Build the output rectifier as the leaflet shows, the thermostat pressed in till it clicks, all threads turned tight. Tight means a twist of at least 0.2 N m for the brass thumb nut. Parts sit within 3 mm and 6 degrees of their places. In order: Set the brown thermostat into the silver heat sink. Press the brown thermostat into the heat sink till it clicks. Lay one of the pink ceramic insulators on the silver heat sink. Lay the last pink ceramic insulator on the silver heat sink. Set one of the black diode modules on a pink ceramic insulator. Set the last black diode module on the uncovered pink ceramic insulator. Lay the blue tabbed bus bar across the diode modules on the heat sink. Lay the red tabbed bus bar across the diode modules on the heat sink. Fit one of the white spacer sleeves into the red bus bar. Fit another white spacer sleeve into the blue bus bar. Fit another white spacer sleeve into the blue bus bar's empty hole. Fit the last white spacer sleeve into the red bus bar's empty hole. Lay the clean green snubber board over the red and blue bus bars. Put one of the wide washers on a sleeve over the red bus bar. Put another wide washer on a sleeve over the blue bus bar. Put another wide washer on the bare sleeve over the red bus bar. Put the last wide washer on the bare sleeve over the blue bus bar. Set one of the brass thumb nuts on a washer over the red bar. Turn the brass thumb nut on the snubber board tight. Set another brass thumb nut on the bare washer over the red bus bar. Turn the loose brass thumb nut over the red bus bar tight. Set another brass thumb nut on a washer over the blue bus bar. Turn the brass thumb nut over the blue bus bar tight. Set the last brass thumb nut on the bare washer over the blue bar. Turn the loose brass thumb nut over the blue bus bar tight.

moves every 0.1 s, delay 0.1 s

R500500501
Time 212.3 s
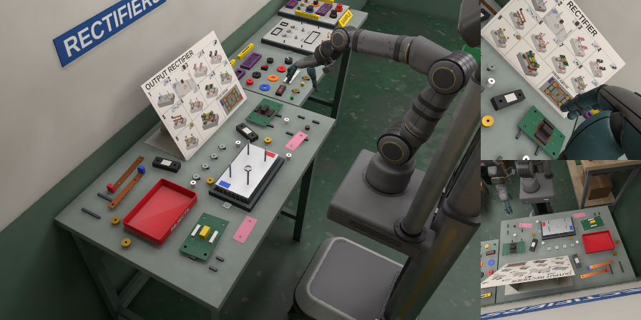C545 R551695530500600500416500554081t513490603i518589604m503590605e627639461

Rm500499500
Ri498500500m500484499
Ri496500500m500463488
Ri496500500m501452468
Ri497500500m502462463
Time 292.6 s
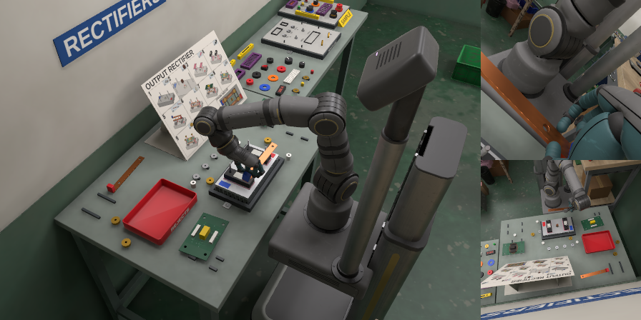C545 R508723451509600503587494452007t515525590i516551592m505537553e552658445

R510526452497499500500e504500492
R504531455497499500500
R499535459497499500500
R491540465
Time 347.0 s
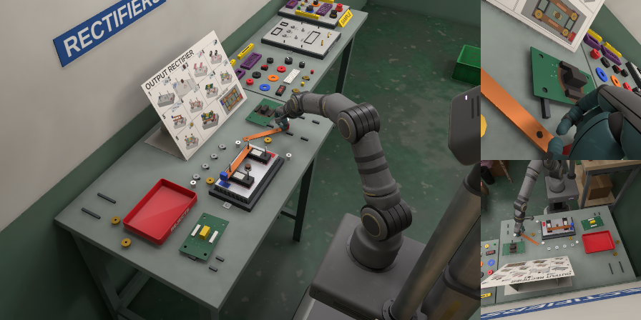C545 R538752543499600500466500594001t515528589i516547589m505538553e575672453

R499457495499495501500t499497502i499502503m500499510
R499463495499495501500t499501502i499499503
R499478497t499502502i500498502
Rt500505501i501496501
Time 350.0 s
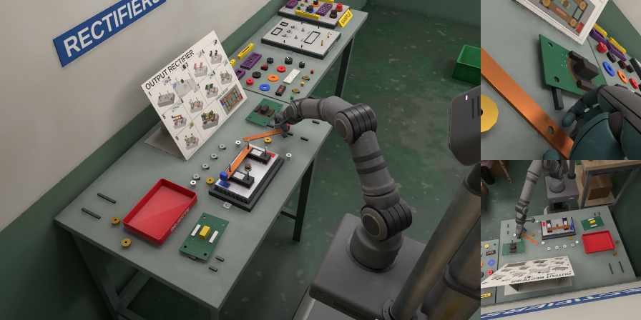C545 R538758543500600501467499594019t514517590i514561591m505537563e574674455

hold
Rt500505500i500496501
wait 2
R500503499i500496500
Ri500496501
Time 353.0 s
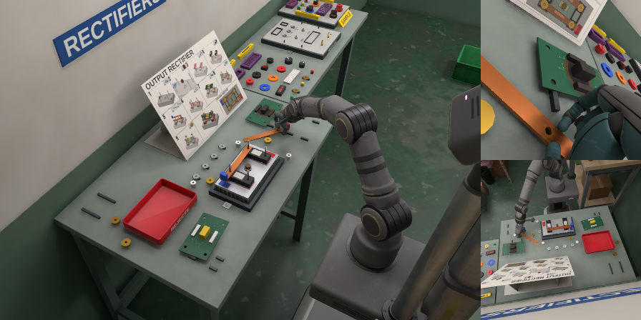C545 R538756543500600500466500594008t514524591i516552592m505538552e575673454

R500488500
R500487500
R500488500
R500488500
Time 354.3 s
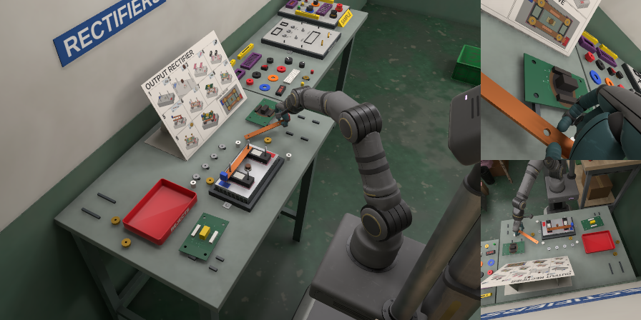C545 R538747543500600500466500594008t514524591i516552592m505538552e576670451

R494441482498490503500
R491440470498486504500
R486448457497481504500
R484457447496478505500
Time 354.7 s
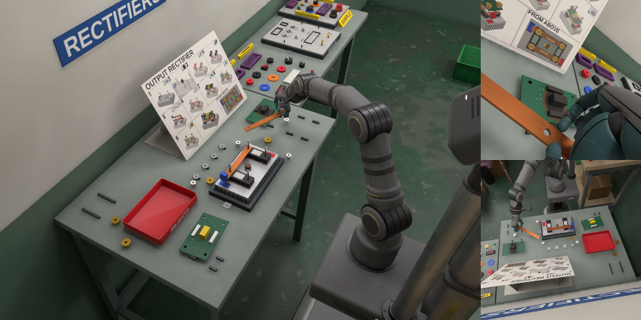C545 R537733539498600499459500591008t514524591i516552592m505538552e581665446

R480470439494475506500
R479480434493473506500
R478493433493472505500
R478504434493473505500
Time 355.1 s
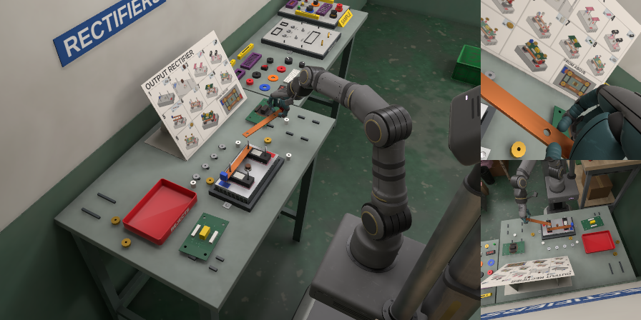C545 R530719518492599492434501575008t514524591i516552592m505538552e587660435

R481518444494477504500
R485527457494482503500
R492524475496489502500
hold
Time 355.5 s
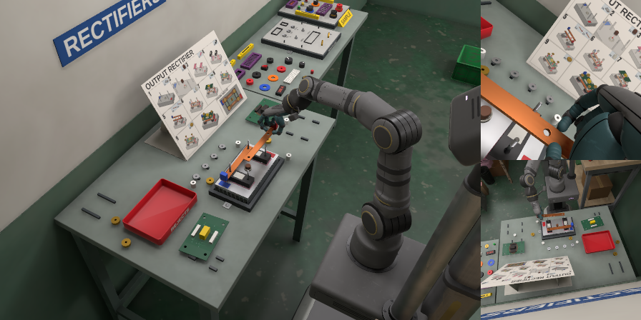C545 R523723498491598483416502554008t514524591i516552592m505538552e590658429

R499504497
Rt502507498
hold
hold
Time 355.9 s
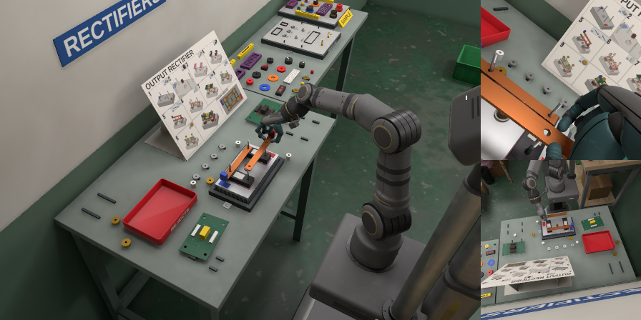C545 R522726495491598481413502550008t514524591i516552592m505538552e589658429

R500503501498500497500
R499506502498500495500
R499507502498500495500
R499506501
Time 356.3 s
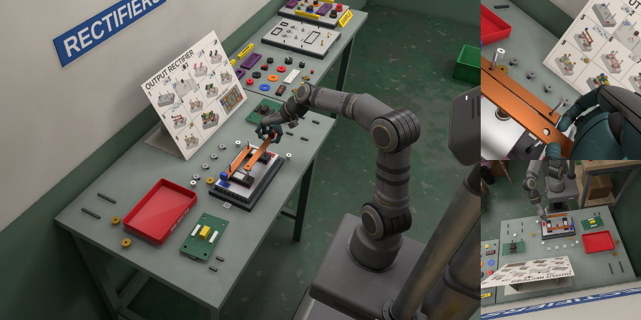C545 R522727495494598480413505550008t515524591i516552592m505538552e589658430

R500505500
R500505500
R500505500
R500505501
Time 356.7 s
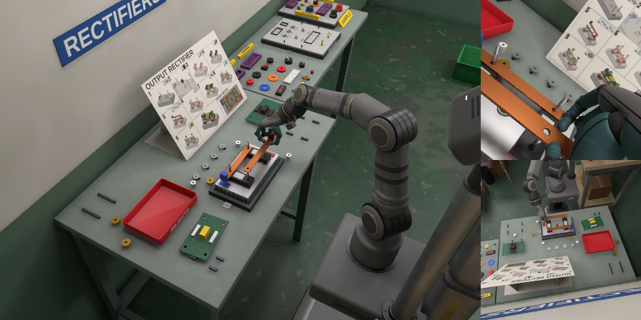C545 R522729495496598479414507550008t515525591i516552592m505538552e588658431

R500505501
R500504500
R500503500
hold
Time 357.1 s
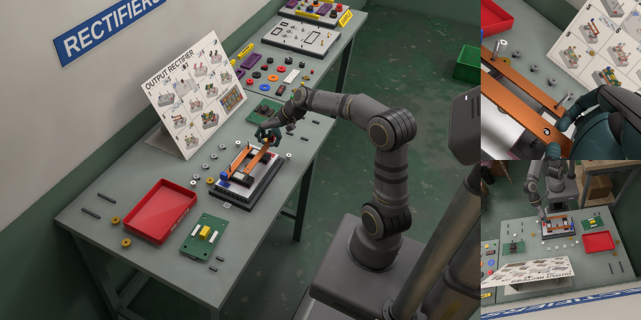C545 R522731495496598479414507550008t515525591i516552592m505538552e588659432

hold
hold
R500503500
R500507500
R500511500
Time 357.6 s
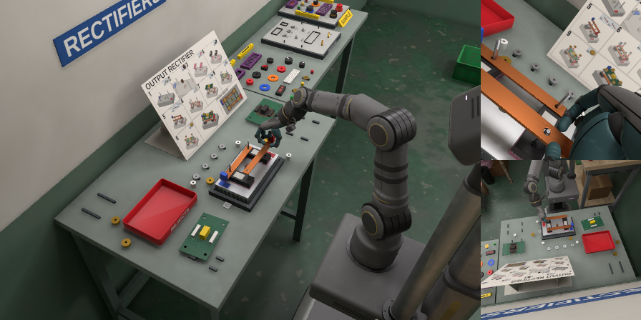C545 R522732495496598479414507550008t515524591i516552592m505538552e588659432

R500512500
R500512500500501501500
R500512500
R500514500
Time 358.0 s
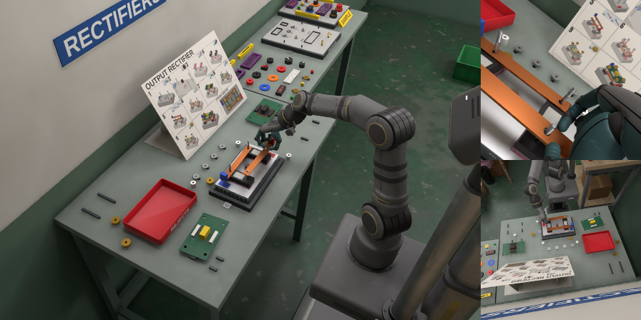C545 R522735495495598479414507550008t515524591i516552591m505538552e587659433

R500514499
R499513499499500499500
R499511499t499504500i500496500m500500501
Rt498504500m500500502
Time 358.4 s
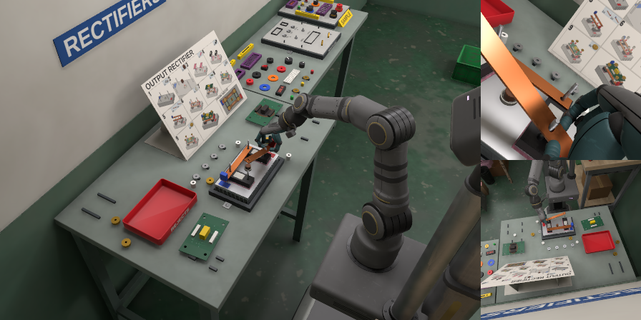C545 R523737496494598479414506551008t517525589i516552590m505538552e587659434

hold
Rt499504499i500497499m500499502
Ri500497499m500500502
Rt501503499i500499499
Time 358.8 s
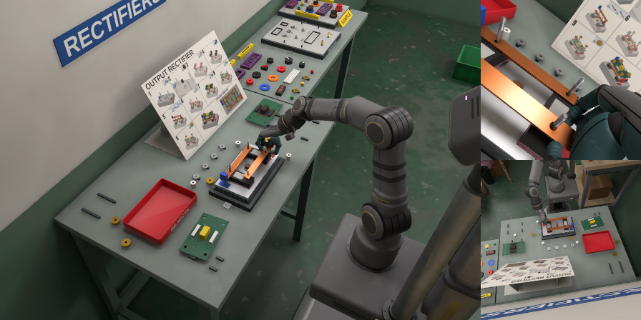C545 R523740495495598479414507551005t514526590i515549591m506538554e587660435

R498498501t501501500i500502500m500500503
R498495501t501500500i500504500m500500504
R498493501m500499507
R499492501i499502500
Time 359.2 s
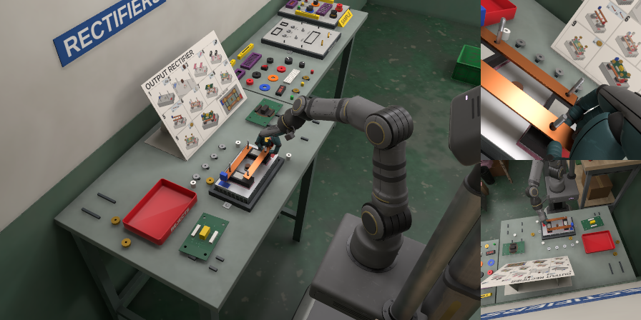C545 R522739495495598479414507551006t514526591i515551591m506537557e587660435

R499492500i499501500m499499505
R499493500m499500504
Rt500502499
Ri500498499m500501502
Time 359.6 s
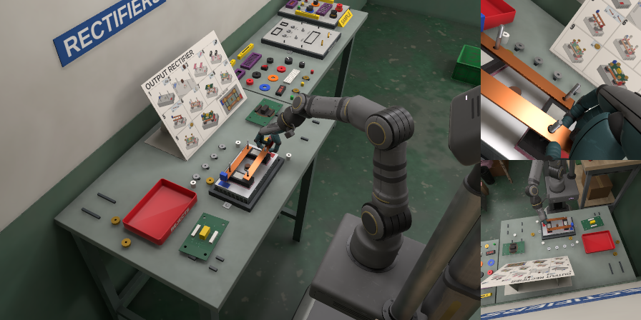C545 R522737495495598479414507551008t515525591i514554592m505536563e587659434

Rt500502499i500497498m500501499
Rt500503499i501495498m500500498
Rt500500501i500499500m500500498
Rt500499500i500499500
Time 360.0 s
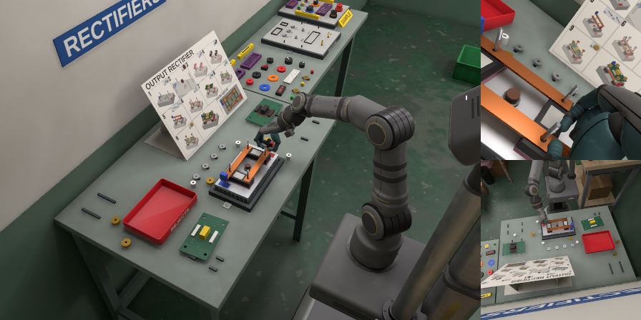C545 R522736495495598479414507551005t515527590i515552591m505537563e587659434

Rt499495501i499505501
R500499501t499491501i499509500
hold
Rt500495500
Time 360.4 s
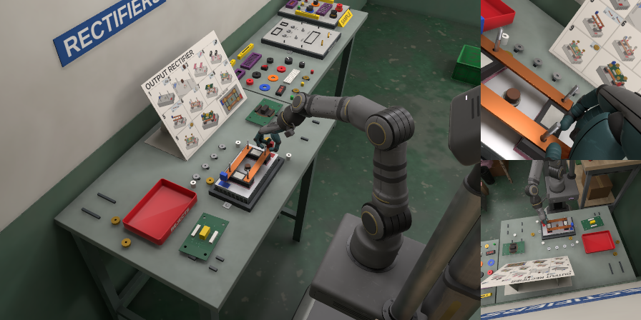C545 R522736495495598479414507551012t514522591i514557591m505536562e587659434

hold
hold
R500497500
R500485500
R502472501501500500500
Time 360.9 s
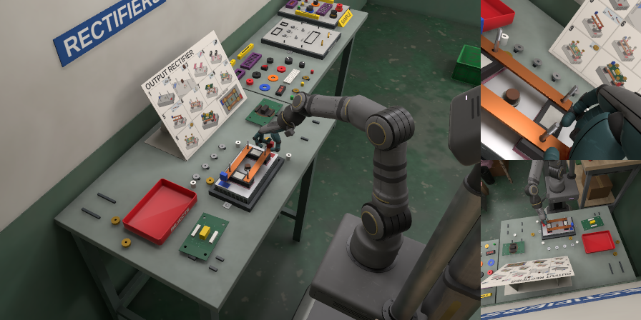C545 R522735495495598479414507551017t514519590i514560591m505536562e587659433

R513468507504500499500
R526474514507499499500
R539498521510499498500
R545523524511499498500
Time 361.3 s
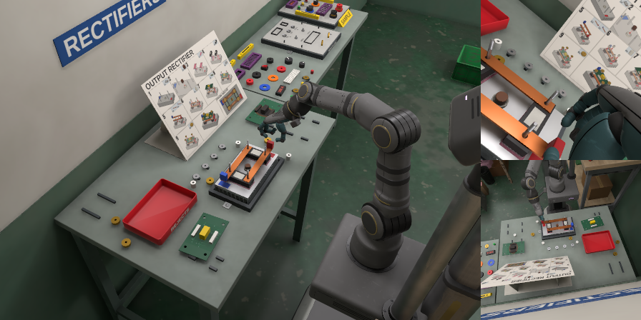C545 R527726498496599484414505551017t514519590i514560591m505536562e589658430

R543544523511499497500
R536554519510499497500
R525554513508499498500
R515547507505500498500
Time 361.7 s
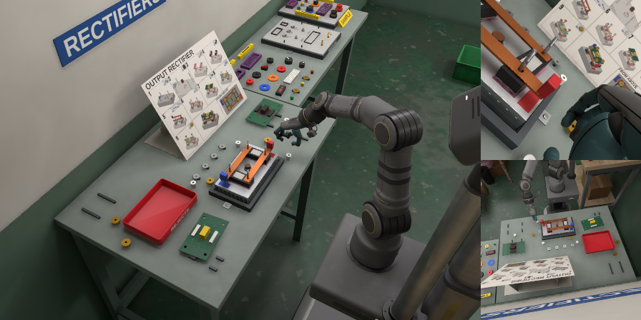C545 R541740506499600496413501550017t514519590i514560591m505536562e591658431

R506530503503500499500
R502515501
hold
hold
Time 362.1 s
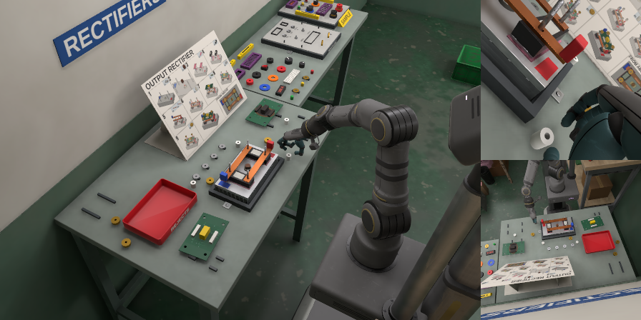C545 R544750507500600500413500550017t514519590i514560591m505536562e590659436

hold
hold
hold
R499499501
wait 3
R497505499
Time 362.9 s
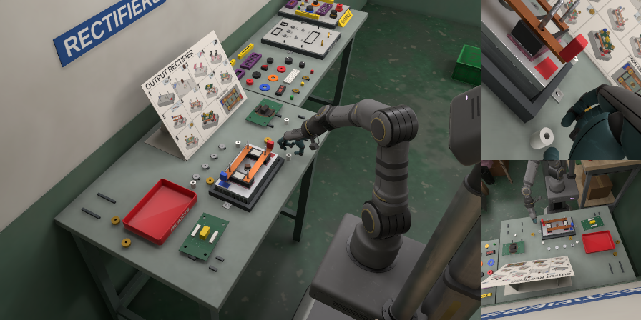C545 R544750507500600500413500550017t514519590i514560591m505536562e590660436

R495510498
R495514498
R497514499
R499510500
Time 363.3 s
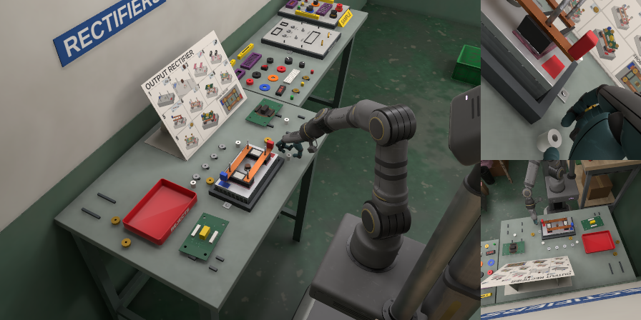C545 R543753507500600500413500550017t514519590i514560591m505536562e590660437

hold
R500502500
hold
hold
Rt500503500i500498500
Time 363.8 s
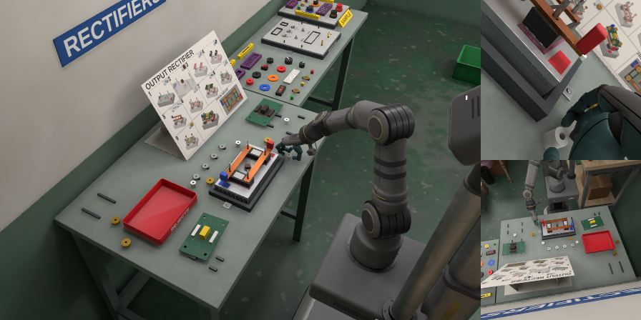C545 R543756506500600500413500550017t514519590i514560591m505536562e589661439

Rt500505500i500495500
hold
Ri500496500
Ri500495500
Rt500501500
